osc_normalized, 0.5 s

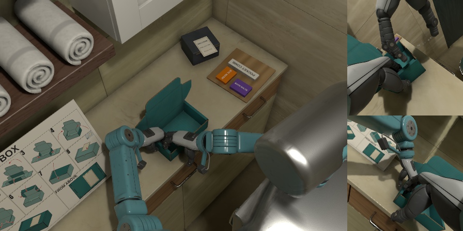R 424 12 942, 14 18 -97, 99 7 15, 77, tips 15 1 124, 21 93 125, 4 93 125. L 513 29 885, 0 -3 -100, 0 100 -3, 3, tips 15 -47 122, 20 -65 124, 4 -66 122. Base. Camera 30 366 2010, 40 -35 -84, -71 -71 -4

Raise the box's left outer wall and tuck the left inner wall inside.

[0.009, -0.045, -0.148, 0.000, 0.000, 0.028, -0.61, 0.000, 0.000, 0.000, 0.000, 0.000, 0.000, 0.000, 0.000, 0.000, 0.002, 0.000, -0.044, 0.000, 0.000, 0.000, 1.00, -0.005, 0.000, 0.006, 0.000, 0.000, 0.000, 0.000, 0.000, 0.000, 0.000, 0.000, 0.000]
